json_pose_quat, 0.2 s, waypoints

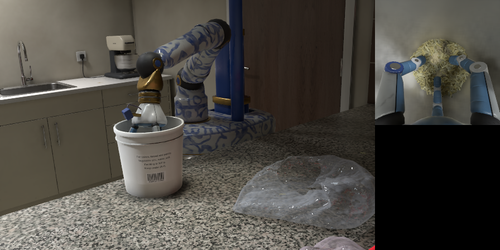R 512 412 77, 23 22 -95, -10 -96 -25, 54, tips 0 -35 147, 30 17 147, -30 17 147. Camera 962 1215 404, -57 -78 -25, -80 60 -5
{"arm": {"position": [0.512, 0.412, 0.077], "rotation": [0.120, -0.985, 0.063, -0.111], "gripper": 0.054, "thumb": [0.000, -0.035, 0.147], "index": [0.030, 0.017, 0.147], "middle": [-0.030, 0.017, 0.147]}}

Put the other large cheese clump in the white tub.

{"arm": {"position": [0.512, 0.412, 0.096], "gripper": 0.071, "thumb": [0.000, -0.044, 0.147], "index": [0.038, 0.022, 0.147], "middle": [-0.038, 0.022, 0.147]}}
